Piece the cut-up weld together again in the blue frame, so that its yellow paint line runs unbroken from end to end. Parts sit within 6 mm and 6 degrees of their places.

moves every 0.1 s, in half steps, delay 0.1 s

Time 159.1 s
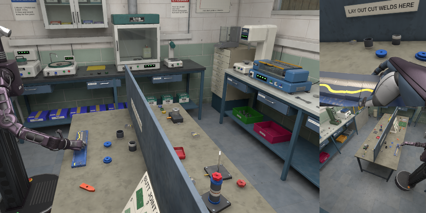C523 R372696549495571570599498510035t513506605i513570605m505538553r491536547l482535543e291640521

hold
hold
R498498503500500497500t500494500i500507500m500499503r500500501l500499502
R499492504498500496500m500499506r500499503l500499503
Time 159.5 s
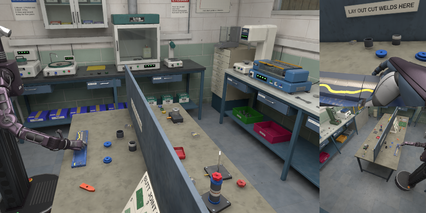C523 R372696549495571570599497510041t513502605i513574606m505537553r491536547l482535543e290640521

R498480506t500496500m500499506r500498506l501498505
R496462505498502499500t500501500m500500505l500500503
R492446511500506500500t500501500m500500504l500500503
R483434522500514500500r500500502l500500501
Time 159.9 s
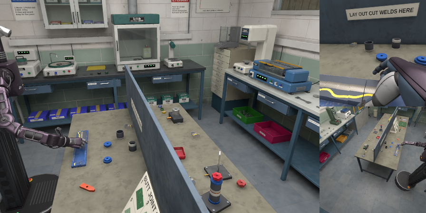C523 R371689550497572569600496508046t513499605i513579605m505537560r491534553l481534547e287637516

R473434535500520503500l500500501
R467448543500522503500m500500501r500500502l501500501
R467464550503522502500
R469478557506516502500e492468481
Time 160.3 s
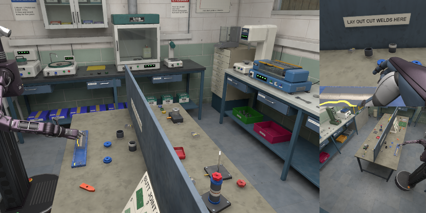C523 R366679557506572569600497494046t513499605i513579605m505536562r491534555l482534549e283621505

R477488537506516502500l500500501e459540504
R481496518500518503500e446566515
R483500510499518502500l500499501e455554516
R488504516500514500500
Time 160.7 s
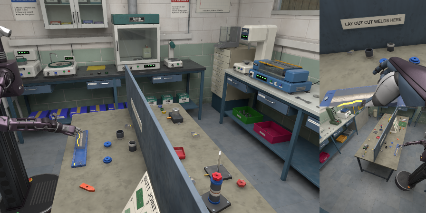C523 R362677563513571569598499483046t513499605i513579605m505536562r491534555l482534550e275630507

R491508516500510500500
hold
hold
hold
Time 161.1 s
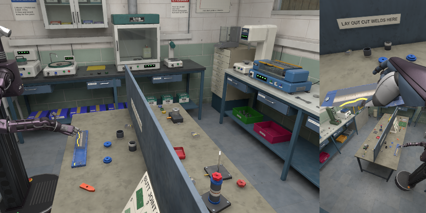C523 R361678564516571569598499478046t513499605i513579605m505536562r491534555l482533550e272635509

B501501500
B503506500
B506513500
R500498507500500500500 B509520500
B513527500
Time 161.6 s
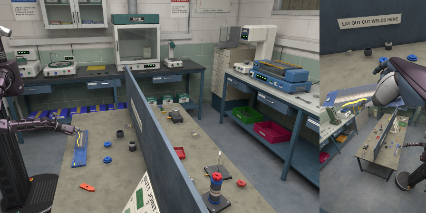C523 R361678567516571569598499478046t513499605i513579605m505536562r491534555l482533550e273635515

R501500506 B516534500
B520540500
B522546500
B524550499
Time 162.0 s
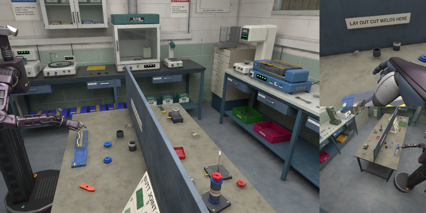C523 R364678585516571569598499478046t513499605i513579605m505536562r491534555l482533550e276635533

B526555499
B528558499
B529561500
B530563500
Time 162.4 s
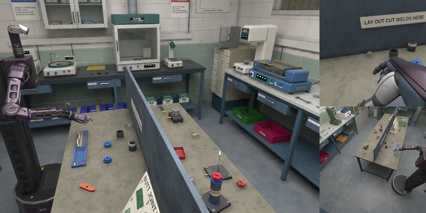C523 R369678611516571569598499478046t513499605i513579605m505536562r491534555l482533550e281635560

B531564500
B532565499
B531565499
B531564499
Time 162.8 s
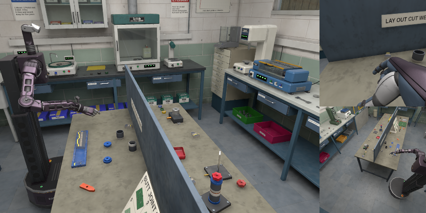C523 R374678641516571569598499478046t513499605i513579605m505536562r491534555l482533550e286635590

B530562500
B528558500
B526555500
B525552499
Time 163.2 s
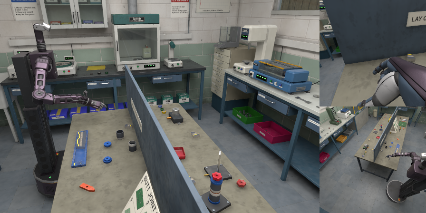C523 R380678670516571569598499478046t513499605i513579605m505536562r491534555l482533550e291635618

B523547499
B520542500
B517535500
B514528500
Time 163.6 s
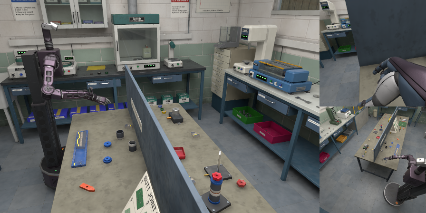C523 R384678691516571568597499478046t513499605i513579605m505536562r491534555l482533550e295635638

B511522500
B507516500
B504508500
B503504499
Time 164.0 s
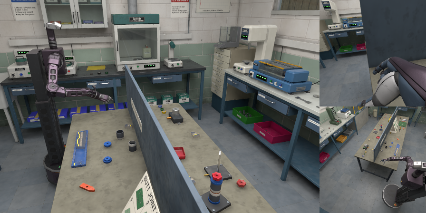C523 R385678700516571569597499478046t513499605i513579605m505536562r491534555l482533550e296635646

B507508496
B514517492
B522527487
B529534484
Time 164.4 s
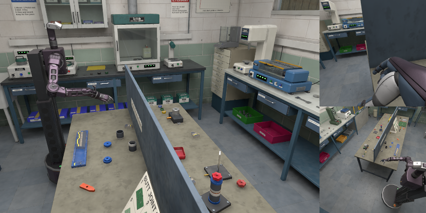C523 R387678703518571569597499476046t513499605i513579605m505536562r491534555l482533550e297635653

B535540481
B539545479
B542549477
B543550477
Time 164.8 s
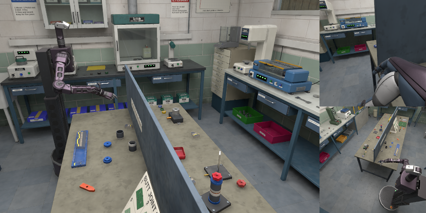C523 R395678717522571567596499470046t513499605i513579605m505536562r491534555l482533550e303635673

B543549477
B541546478
B538543479
B533538482
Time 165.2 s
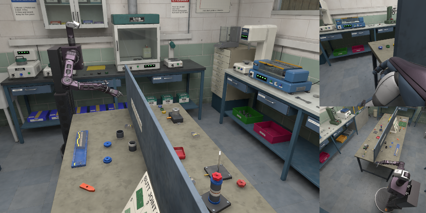C523 R405678733526571565593499464046t513499605i513579605m505536562r491534555l482533550e310635693

B527532485
B520524489
B513515493
B505506497
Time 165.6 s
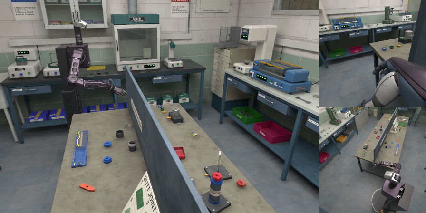C523 R412678742529571564592499460046t513499605i513579605m505536562r491534555l482533550e315635704

B503502498
B505503496
B509507492
B514511489
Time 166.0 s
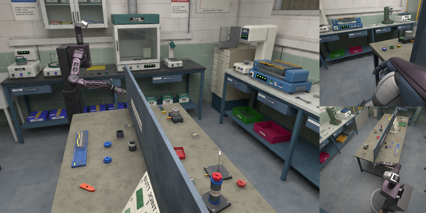C523 R412678741530571564591499459046t513499605i513579605m505536562r491534555l482533550e315635706

B518514486
B522516483
B526518479
B530521477
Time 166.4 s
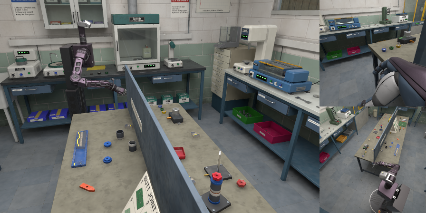C523 R417678743532571563589499455046t513499605i513579605m505536562r491534555l482533550e319635712

B533524474
B536526472
B539527469
B543530466
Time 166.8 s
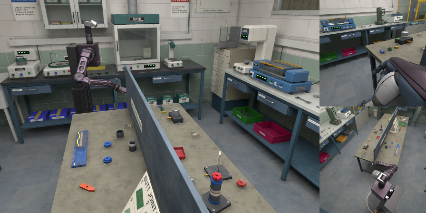C523 R426678744537571560585499448046t513499605i513579605m505536562r491534555l482533550e325635722

B545532464
B549534462
B552536460
B554537458
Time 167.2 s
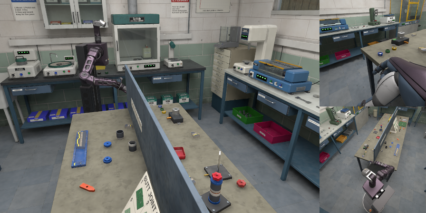C523 R437678745544571555579499439046t513499605i513579605m505536562r491534555l482533550e335635735

B555538457
B558539456
B559540455
B560541453
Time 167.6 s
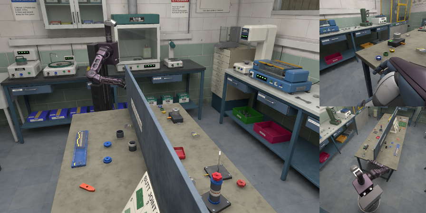C523 R451678744551571549571499429046t513499605i513579605m505536562r491534555l482533550e349635747

B561542452
B563543451
B563543452
B563543452
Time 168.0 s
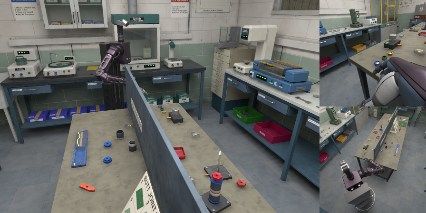C523 R466678742557571541560499420046t513499605i513579605m505536562r491534555l482533550e365635759

B562542452
B562542451
B562542452
B560541453
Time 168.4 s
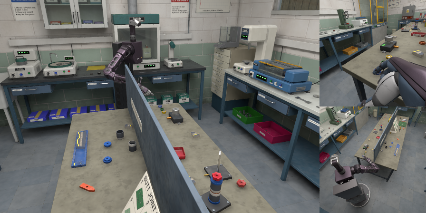C523 R480678737563571533547499412046t513499605i513579605m505536562r491534555l482533550e383635769

B559540454
B558539455
B557539456
B553537459
